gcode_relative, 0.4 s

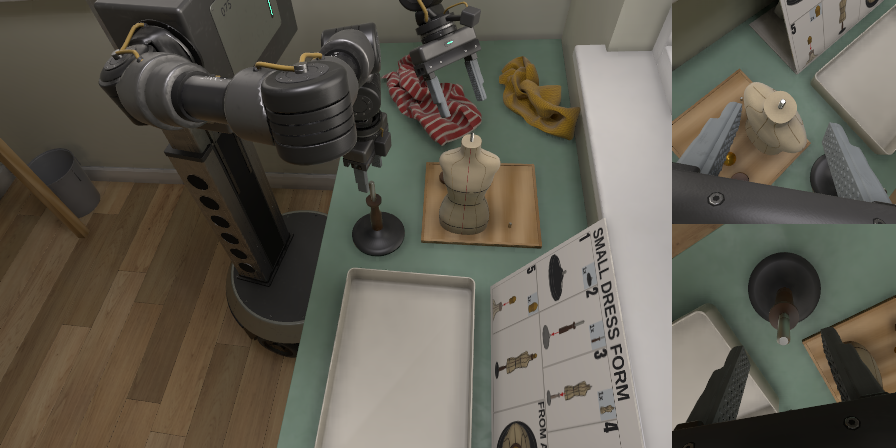R 398 -139 998, 0 -1 -100, 9 100 -1, 59. L 552 -36 1117, 45 -44 -78, -69 -72 0, 67. Camera 657 -746 1745, -31 51 -80, 93 33 -14

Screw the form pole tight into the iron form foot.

T1 G91 G1 X0.3 Y-0.3 Z-19.2 A0.4 B-0.1 C0.1 S53.0
